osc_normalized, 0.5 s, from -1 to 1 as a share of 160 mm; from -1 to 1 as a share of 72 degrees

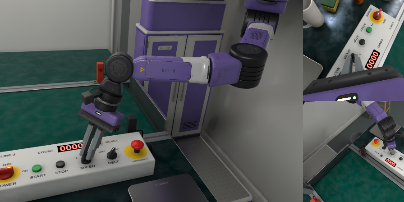R 529 -691 94, 12 -36 -93, -73 -66 16, 11. Camera 1151 -801 625, -79 37 -49, 37 92 10

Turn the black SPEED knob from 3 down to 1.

[0.002, 0.004, 0.003, -0.073, 0.214, 0.544, 1.00]
